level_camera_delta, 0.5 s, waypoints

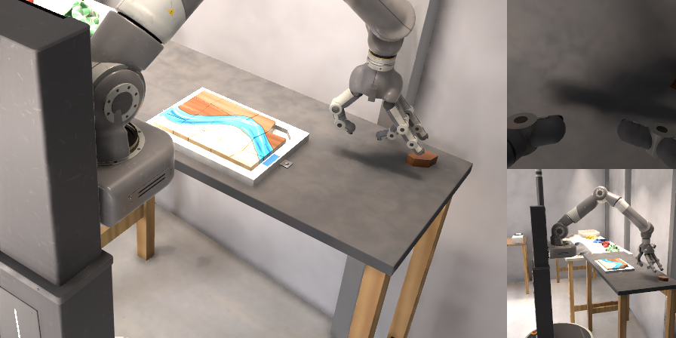R 326 861 1334, 0 100 0, 96 0 -27, 46, tips 0 -36 158, 30 125 157, 0 34 160, -30 122 160. Base. Camera 926, 5 59 81, 100 -9 0

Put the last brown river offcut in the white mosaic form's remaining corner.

R641512498500557499499t500501500i500500500m500500500r500504496
